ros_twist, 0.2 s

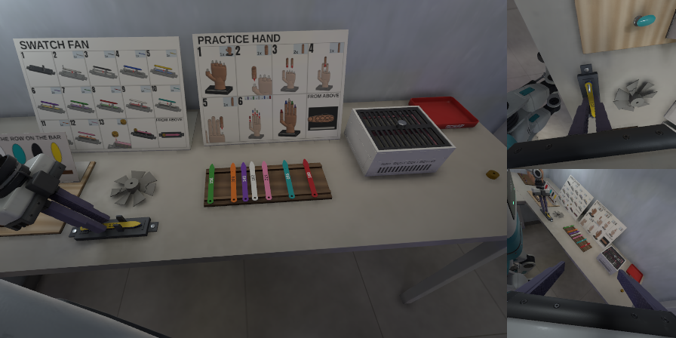R 300 -362 423, 54 56 -64, 83 -47 29, 128. L 302 423 35, 16 -42 -89, 93 37 -1, 13. Base. Head 17 49. Camera 145 23 517, 63 19 -75, 29 -96 0

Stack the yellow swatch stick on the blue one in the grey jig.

right_twist: {linear: {x: 0.000, y: 0.000, z: 0.000}, angular: {x: 0.00, y: 0.00, z: 0.00}}
right_gripper: {position: 0.128}
left_twist: {linear: {x: 0.000, y: 0.000, z: 0.000}, angular: {x: 0.00, y: 0.00, z: 0.00}}
left_gripper: {position: 0.027}
cmd_vel: {linear: {x: 0.000, y: 0.000}, angular: {z: 0.00}}
head: {pan: 0.00, tilt: 0.00}
